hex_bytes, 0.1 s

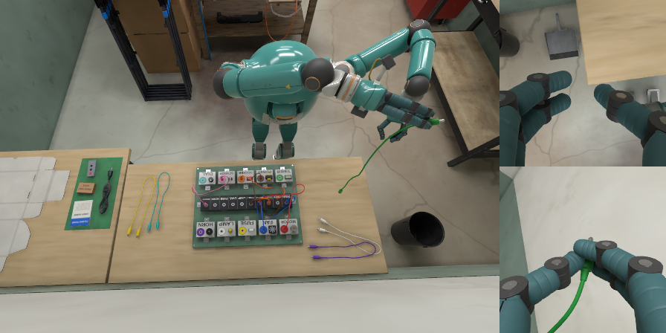R 355 416 278, 88 1 -47, -33 -71 -62, 0, tips 0 -7 143, 12 0 144, -12 15 148. L 582 888 496, -1 94 -33, -99 5 15, 20, tips 0 19 146, 12 -18 147, -12 -18 147. Base. Camera 1951, -1 93 38, 100 1 0

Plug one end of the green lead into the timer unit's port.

8236F8908800800800FFF800800800800800800800800800800800800800800800D7B800800800800800800800800800800800800
